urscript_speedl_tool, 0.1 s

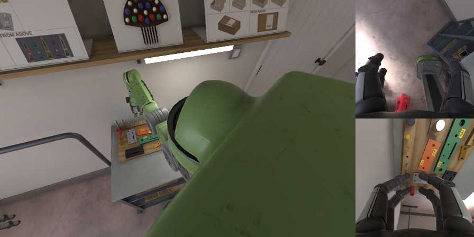R -271 648 576, -13 99 -8, 51 0 -86, 16, tips 18 -16 146, 18 16 146, -18 16 146, -18 -16 146. L -627 594 -55, 0 100 0, 48 0 88, 126, tips 18 74 147, 18 -74 147, -18 -74 147, -18 74 147. Base. Head -61 51. Camera 1648, 0 78 63, 100 0 0

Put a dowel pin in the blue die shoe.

speedl(in_tool([0.001, -0.009, 0.031, 0.11, -0.07, 0.65]), a=5) # right
rq_move(222) # right
set_thumb([0.000, 0.000, 0.000]) # right
set_index([0.000, 0.000, 0.000]) # right
set_middle([0.000, 0.000, 0.000]) # right
set_ring([0.000, 0.000, 0.000]) # right
speedl(in_tool([0.000, 0.000, 0.000, 0.00, 0.00, 0.00]), a=5) # left
rq_move(0) # left
set_thumb([0.000, 0.000, 0.000]) # left
set_index([0.000, 0.000, 0.000]) # left
set_middle([0.000, 0.000, 0.000]) # left
set_ring([0.000, 0.000, 0.000]) # left
set_base([0.000, 0.000, 0.00])
set_head([0.00, 0.00])
